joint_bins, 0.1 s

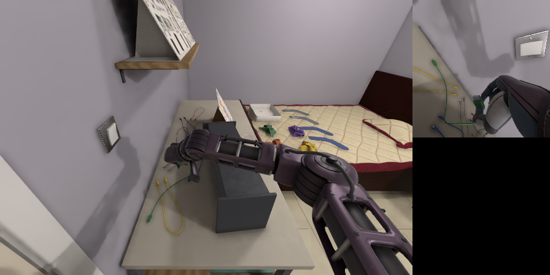R joints 88 12 -90 86 61 -48 -10, 576 132 1067, 55 -6 -83, 11 99 0, 0, tips 14 29 90, 16 46 92, 5 38 52, -8 35 47, -18 35 43. Torso joints 720. Base. Head 4 33. Camera 141 5 1461, 84 6 -54, 7 -100 0

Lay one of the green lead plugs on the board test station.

126 136 130 121 143 134 105 0 128 128 128 128 128 128 128 128 128 128 128 128 128 128 128 128 128 128 128 128 128
